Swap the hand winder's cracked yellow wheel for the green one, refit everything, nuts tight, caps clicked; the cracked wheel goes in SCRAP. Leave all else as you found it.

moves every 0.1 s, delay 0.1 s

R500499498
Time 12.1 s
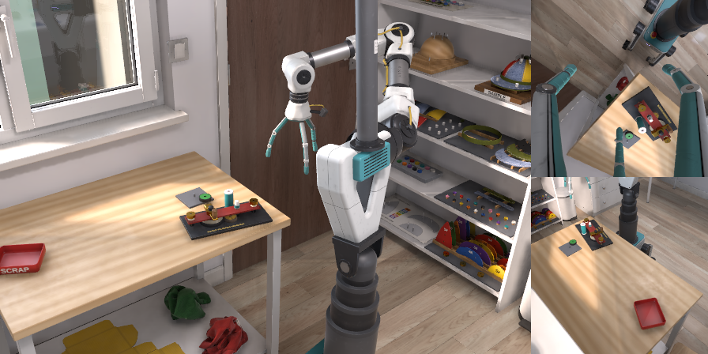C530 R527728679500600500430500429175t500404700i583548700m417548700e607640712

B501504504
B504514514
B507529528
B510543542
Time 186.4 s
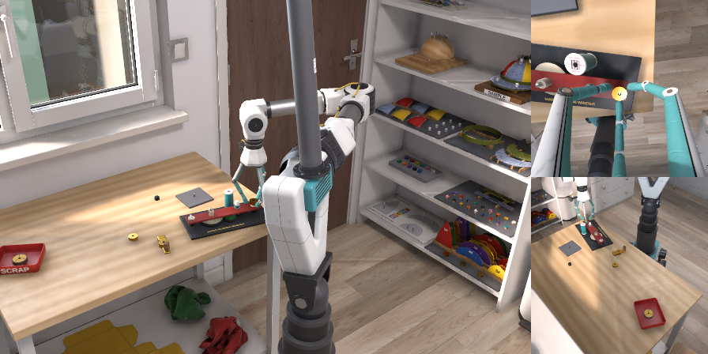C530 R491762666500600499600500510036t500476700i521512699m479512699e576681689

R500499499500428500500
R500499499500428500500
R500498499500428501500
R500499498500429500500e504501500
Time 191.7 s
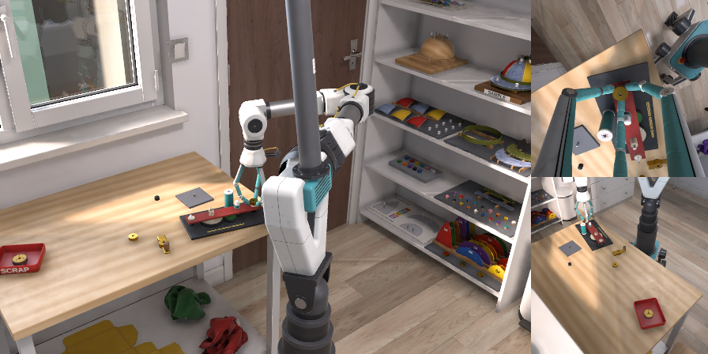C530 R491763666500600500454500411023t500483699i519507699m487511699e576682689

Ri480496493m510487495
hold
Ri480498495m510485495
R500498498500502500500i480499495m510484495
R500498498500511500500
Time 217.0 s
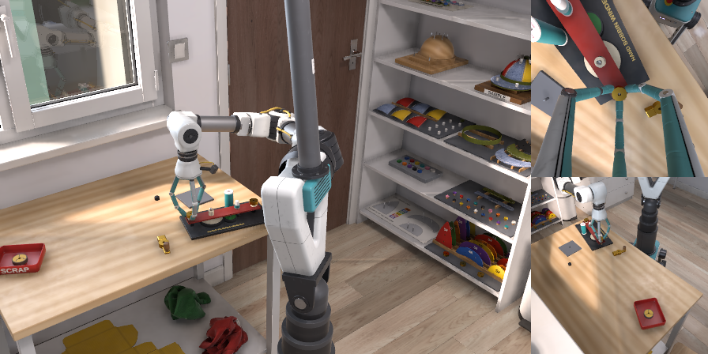C530 R441762645500600500438500422023t500482699i515510699m484509699e514706692

hold
R500498499500497500500t500509498i488493496m510491496
R500498499500491500500t500503499i496498499m504497499e502496501
R500498499500472500500t500499500i501500500m499500500
R501498499501451500500t500499500i501501500m499501500
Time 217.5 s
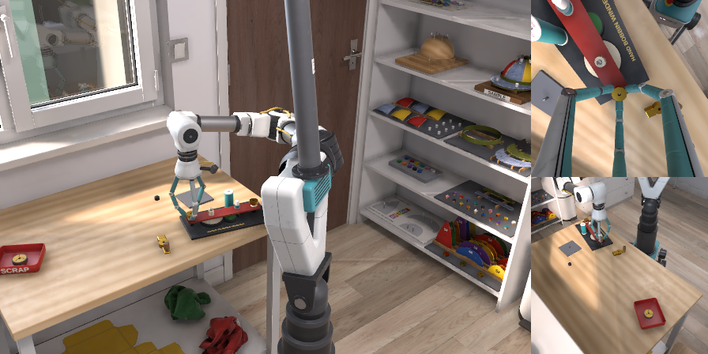C530 R441762645500600500441500420024t500482699i515510699m484509699e514706692

R501499498500436500500t500498500i502500500m498502500
R501499498500431500500t500498500m498502500
R500499498500430500500t500497500i503501500m497502500
R501499499501429500500
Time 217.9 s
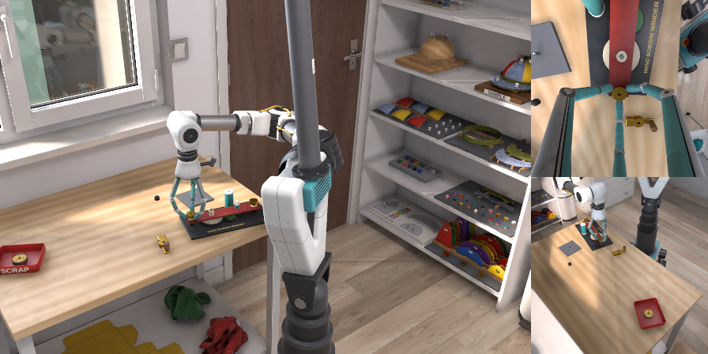C530 R441762645500600500503500400029t500479699i518511700m482510700e514704693

R501499499501429500500t500498500i503501500e503494502
R501499499500429500500
R501499499500430500500t500499500
R500499499500430500500
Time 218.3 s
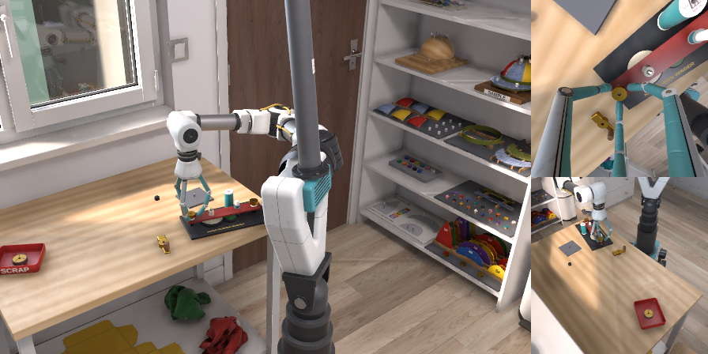C530 R441762645500600500577500436035t500476700i521512700m479512700e514702693

R500499499500429500500
R500499498500429500500
R501498498500429500500
R501498498500430501500e504494502
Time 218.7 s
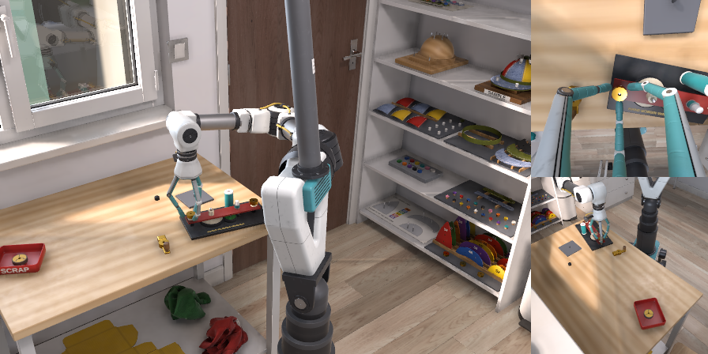C530 R441762645500600500599500516035t500476700i521512700m479512700e514702693

R501498499500430501500
R501499499500430500500
R500499499500429500500
R500499499500429500500
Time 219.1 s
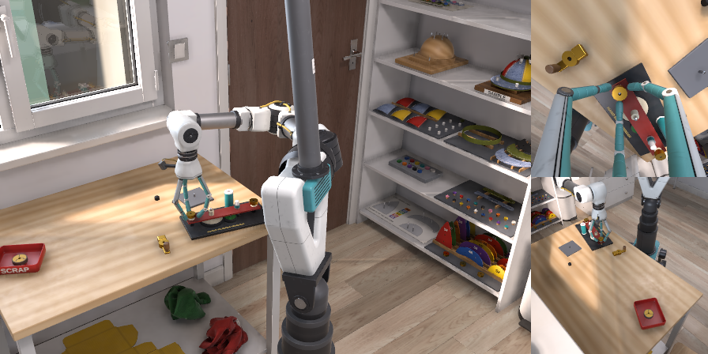C530 R441762645500600500553500585036t500476700i521512700m479512700e514700693

R500499499500429500500
R501499499500429500500
R500499498500429500500
R500499498500430500500e502495501
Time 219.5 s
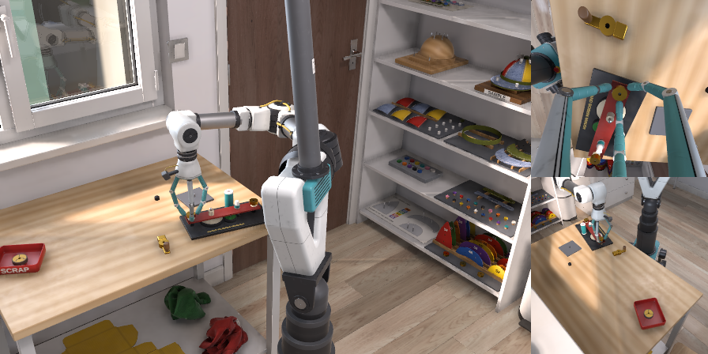C530 R441762645500600500471501596036t500476700i521512700m479512700e514699693

R500498499500430500500
R501498499500430501500
R501499499500429500500
R501499499501433500500
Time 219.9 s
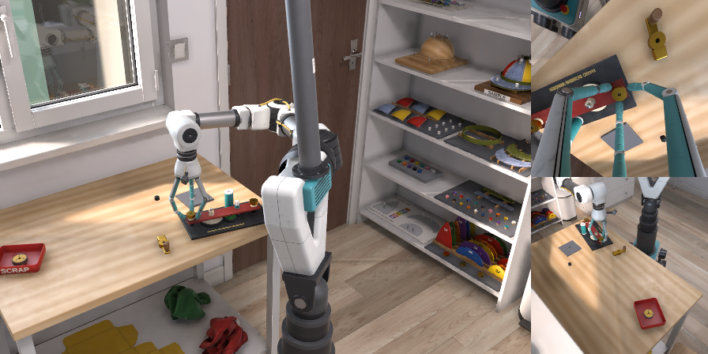C530 R441762645500600500409500541036t500476700i521512700m479512700e514698694

R500499498501453500500
R500499498500476500500
R500499499500492500500
hold
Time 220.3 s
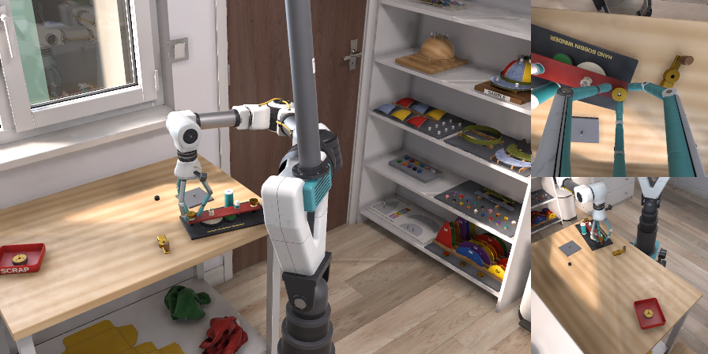C530 R441762645500600500402500481036t500476700i521512700m479512700e514698694

hold
R501498499500501500500t500503500i497498500m503499500
R500498499t500505500i495497500m505498500
R500498499500502500500t500505500
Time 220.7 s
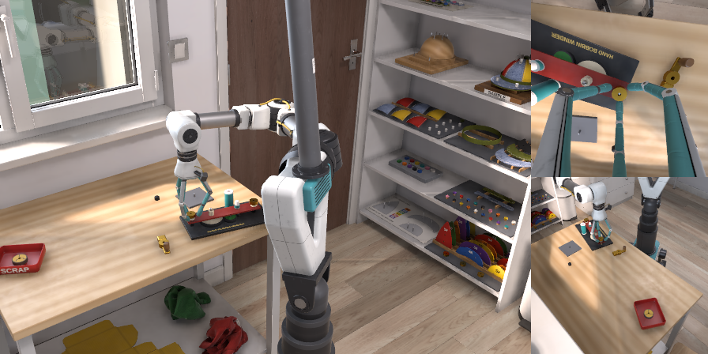C530 R441762645500600500402500479033t500477700i520511700m481511700e514698694

Rt500505500i495497500m504497500
R501499499500503500500t500505500i499499500m504497500
R501499499500508500500t500503499i495497498m504497499
R501499499500527500500t500507497i489494496m509494496
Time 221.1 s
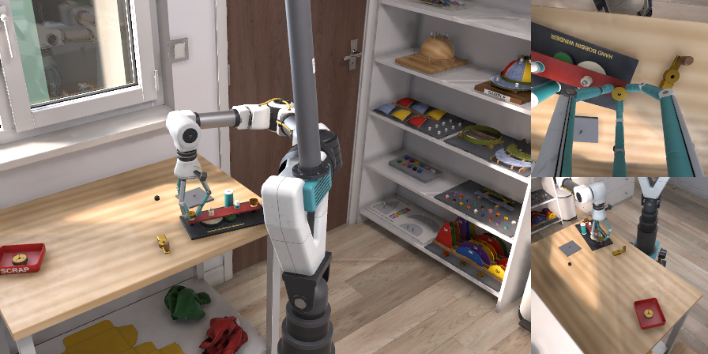C530 R441762645500600500402500482026t500481700i517510701m484510700e514698694

R500499499500548500500t500511495i483491493m515490493
R500499499500564500500t500512496i482491494m515489494e502500501
R501499499500569500500m514490494
R501498499500570500500
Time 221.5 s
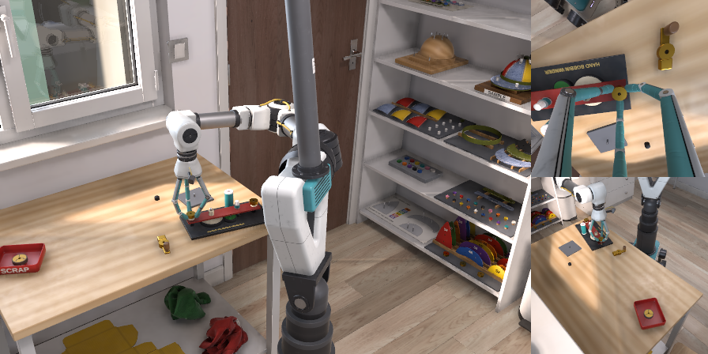C530 R441762645500600500407500538023t500482699i516509699m485510699e514698694

R500498498500571500500
R500498498500571500500
R500499498500571500500
R500498499500571500500
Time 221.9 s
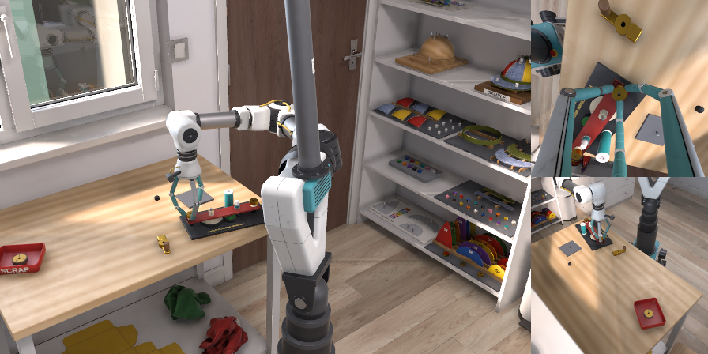C530 R441762645500600499467501595023t500482699i515509700m485510699e514699694

R500498499500571500500
R500499499500571500500e502501500
R500499498500570500500
R500498499500570500500i485491494m515490494
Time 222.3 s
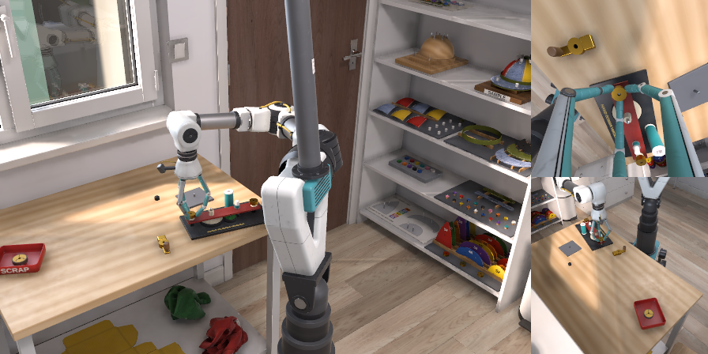C530 R441762645500600499550500587023t500482699i515509700m484509699e514700693

R500498499500571500500
R500498499500571500500
R500499499501571500500
R500499499500571500500e502501500
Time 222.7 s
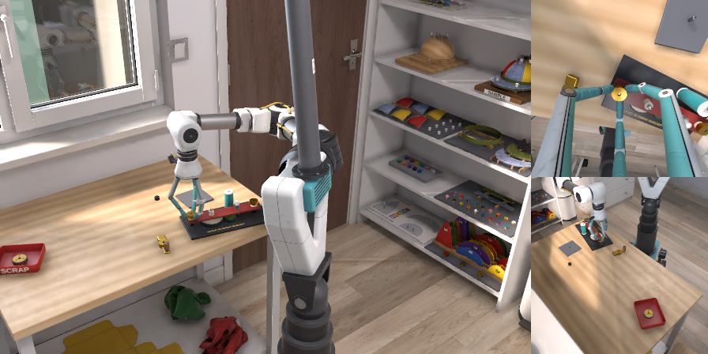C530 R441762645500600499598500520023t500482699i515509700m484510699e514701693

R500499499500571500500
R500498499500571500500
R500498499500570500500
R500499499500570500500
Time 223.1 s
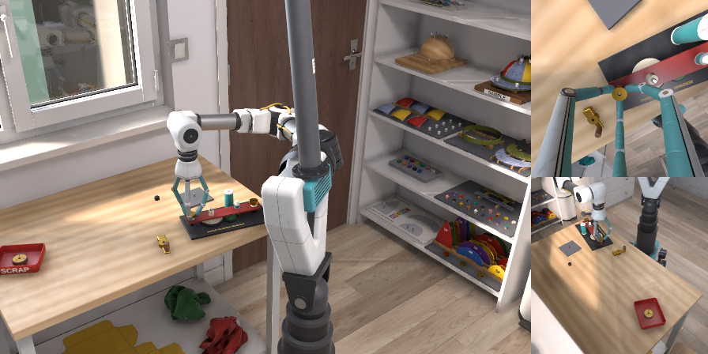C530 R441762645500600500579500439023t500482699i515509700m485510699e514702693

R500499499500571500500
R500499499500571500500i484490494m514488494
R500498499500571500500e501502500
R500498499500571500500
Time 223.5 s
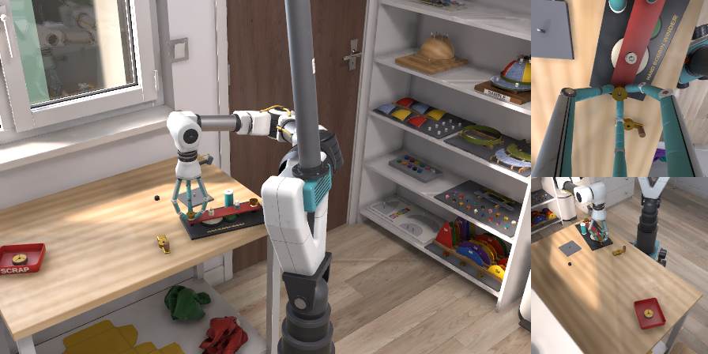C530 R441762645500600500506500400023t500482699i516509700m485510699e514704693

R500498499500567500500
R500498499500547500500
R501499499500524500500
hold
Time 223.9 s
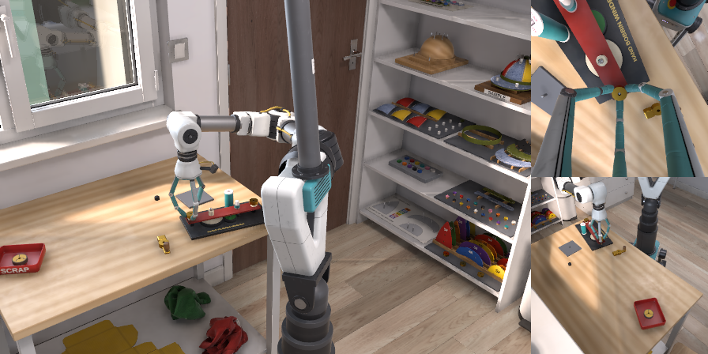C530 R441762645500600500440500420023t500482699i516509700m485510699e514705692

hold
hold
R500498499500497500500t500509498i488493496m510491496
R500498499500491500500t500503499i496497499m504497499
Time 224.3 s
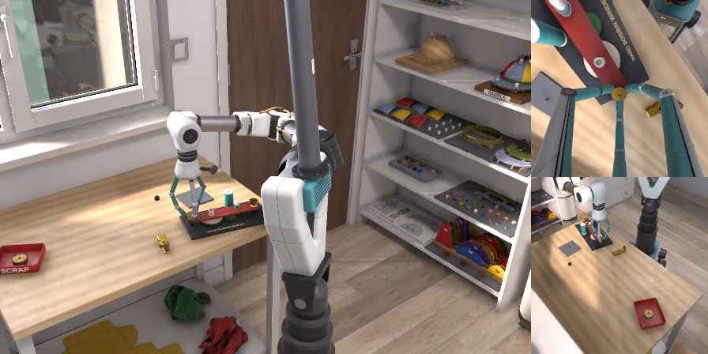C530 R441762645500600500438500422023t500482699i516509700m485510699e514705692

R500498499500471500500t500499500i501500500m500501500
R501499499501450500500t500499500i501500500m499501500
R501499499501435500500t500498500i502500500m499501500
R501499499501430500500t500498500i502500500m498501500
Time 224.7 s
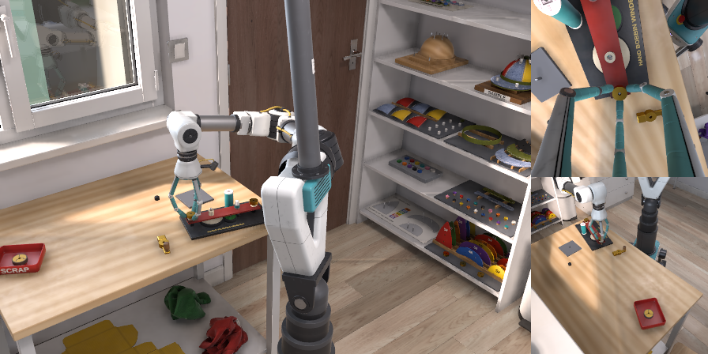C530 R441762645500600500472500404027t500480699i518511700m483510699e514705692

R500498499500429500500t500497500i503501500m497502500e503493502
R500498499500429500500t500498500m497502500
R501498499500428500500i502501500
R501499498500428500500t500499500i501501499
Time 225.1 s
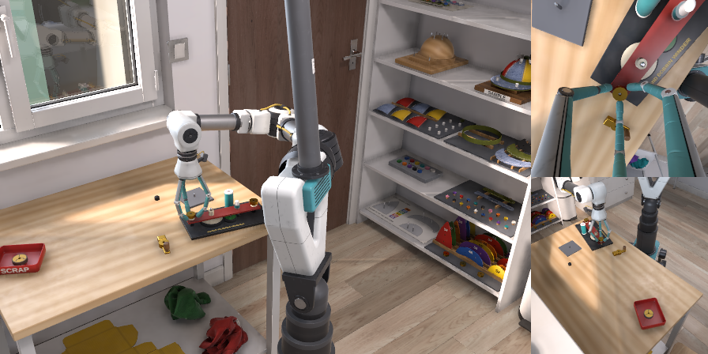C530 R441762645500600500554500416034t500477699i520511700m480512700e514703693

R500499498500428500500
R500499499500429500500t500499500
R500499499500429500500
R501499499500428500500
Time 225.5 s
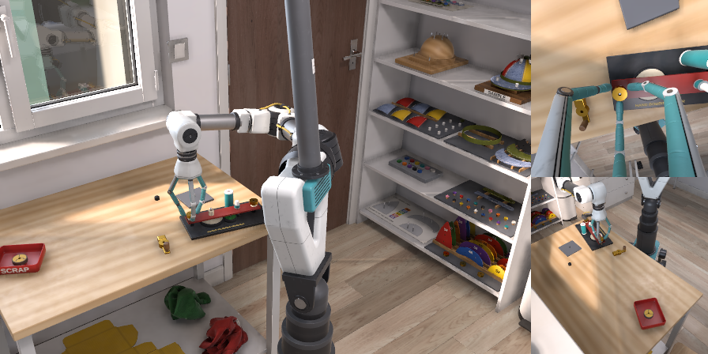C530 R441762645500600499599500487035t500476699i521512699m479512700e514702693

R501499498500428501500e504494502
R501499498500428501500
R501498499500428500500
R500498499501428500500
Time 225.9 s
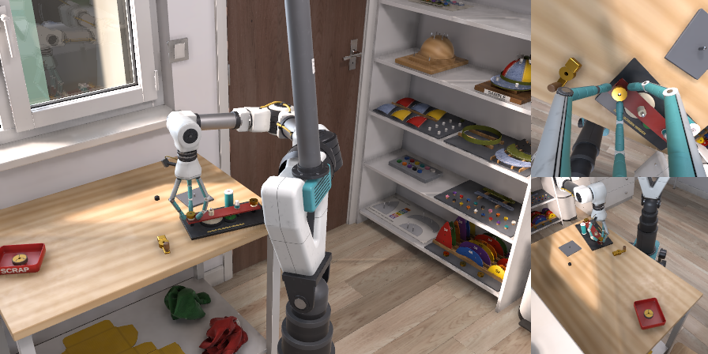C530 R441762645500600499574500567036t500476699i521512699m479512700e514700693

R500499499500429500500
R500499498500429500500
R501499498500429500500
R501499498500428500500
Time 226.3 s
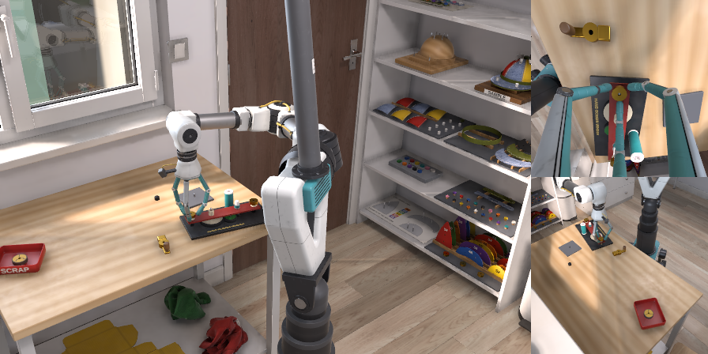C530 R441762645500600500497500600036t500476699i521512699m479512700e514700693

R501499499500428500500e502494501
R500498499500428500500
R500498499500428500500
R501499499500428500500
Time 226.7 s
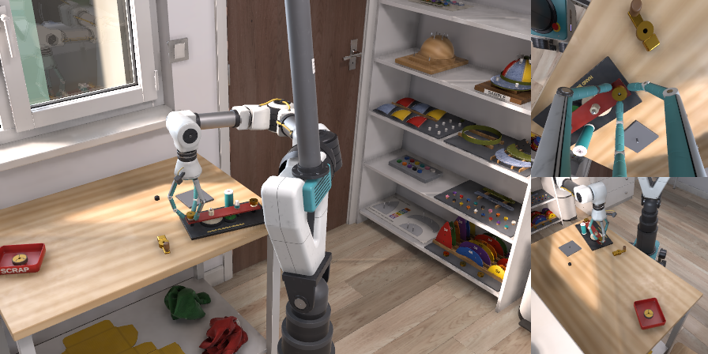C530 R441762645500600500422500562036t500476699i521512699m479512700e514698694

R501499499500429500500
R500499499500433500500
R500498498500452500500
hold
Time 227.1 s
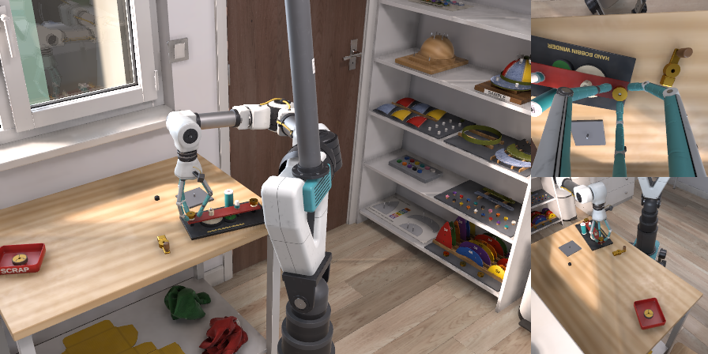C530 R441762645500600500401500484036t500476699i521512699m479512700e514698694

hold
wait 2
R500500499t500502500i498499500m502498500
Rt500504500i496498500m504497500
R500500499500501500500t500504500m504497500
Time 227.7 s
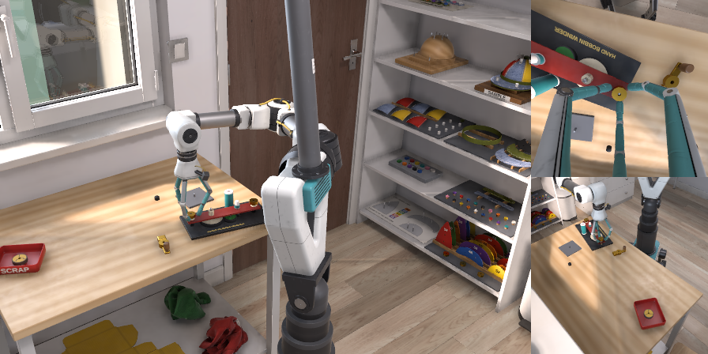C530 R441762645500600500404500471035t500476699i521512699m480512700e514697694

R500499499500502500500t500504500i496498500m504497500
R500499499500503500500t500504500i496498500m505497500
R501499499501508500500t500499500i496498500m501500500
R501499499501528500500t500503499i497498499m504497498
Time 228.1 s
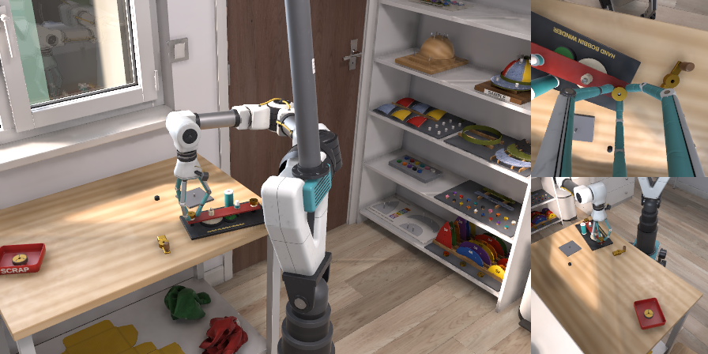C530 R441762645500600500404500473026t500480700i517510699m483510700e514698694

R501499499500550500500t500508498i491495497m510494496
R501499499500566500500t500512496i485492494m516490494e503501501
R501499499500572500500t500512496i485492494m515489494
R500498498500574500500
